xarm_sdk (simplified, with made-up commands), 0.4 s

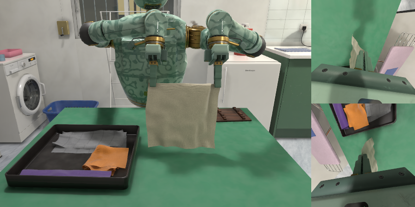R 577 53 254, 36 -2 -93, -93 1 -36, 2. L 577 269 254, 37 -1 -93, 93 -1 37, 2. Base. Camera 1360 115 479, -93 -6 -36, -7 100 -1
right.set_servo_cartesian([577.3, 53.3, 253.8, -158.8, -0.8, -90.7])
right.set_gripper_position(16)
left.set_servo_cartesian([577.4, 269.0, 254.4, 158.2, 0.0, 89.3])
left.set_gripper_position(16)
base.move(0.0, 0.0, 0.0)

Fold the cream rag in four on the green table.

right.set_servo_cartesian([568.3, 54.5, 240.9, -158.6, -0.8, -90.7])
right.set_gripper_position(0)
left.set_servo_cartesian([568.4, 270.2, 241.7, 158.0, 0.0, 89.4])
left.set_gripper_position(0)
base.move(0.2, 0.0, 0.0)
